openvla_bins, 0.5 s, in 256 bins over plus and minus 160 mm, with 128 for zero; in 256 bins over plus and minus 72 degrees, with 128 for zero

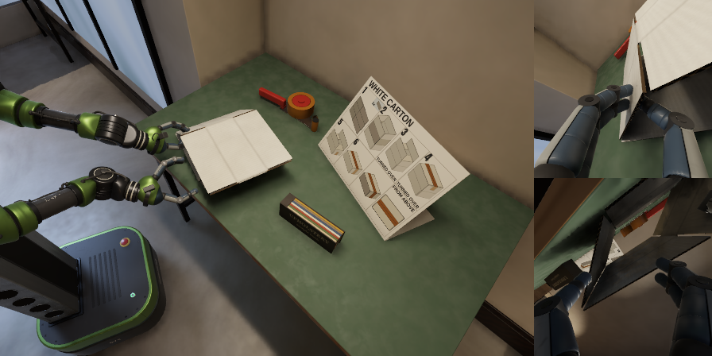R -253 -5 950, 84 -38 39, -43 -90 7, 90, tips 0 -54 145, 12 53 147, -12 53 147. L -288 -170 1053, 67 -42 61, 32 91 27, 0, tips 0 20 143, 12 6 144, -12 4 144. Base. Camera 855, 0 -58 -81

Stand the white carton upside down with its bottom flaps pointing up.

134 126 130 128 128 128 182 128 128 128 128 128 128 128 128 128 114 99 128 102 140 119 0 128 128 128 128 128 128 128 128 128 128 128 128
